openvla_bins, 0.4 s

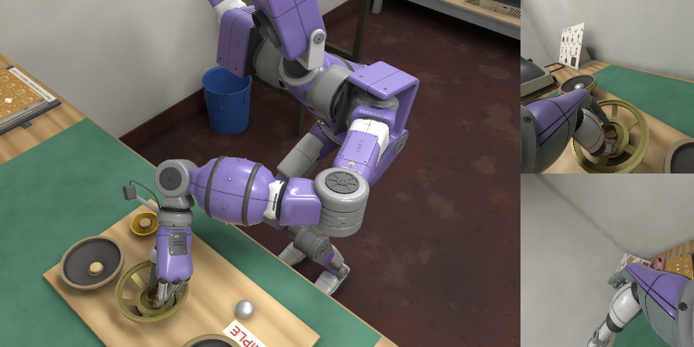R -303 -377 911, -33 73 -59, -94 -22 26, 96, tips 15 -12 123, 21 106 124, 4 106 125, -13 107 122. L -197 222 909, -37 74 56, -36 -67 65, 18, tips 14 -24 124, 15 -69 126, 6 -44 67, -10 -42 59. Base. Camera 863, 0 -70 -72

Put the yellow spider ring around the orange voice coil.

128 128 128 128 128 128 255 128 128 128 128 128 128 128 128 128 128 128 128 128 128 128 128 128 128 61 129 129 128 128 127 128 128 129 133 128 129 133 128 128 128
